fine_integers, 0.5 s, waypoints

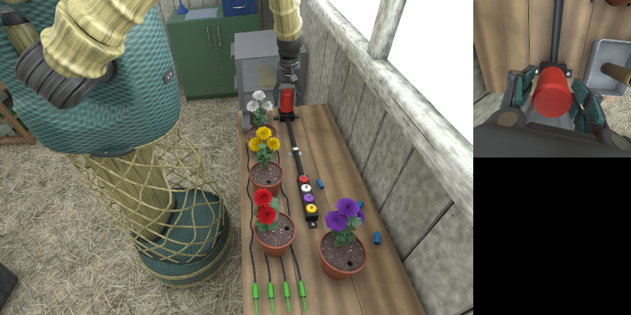R 539 243 89, 0 1 -100, -100 -5 0, 67. Camera 610 -649 657, -23 67 -70, 97 24 -9
53903,24332,8924,-22663,21604,131,6651

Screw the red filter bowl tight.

53919,24301,8914,-26994,15986,69,6621
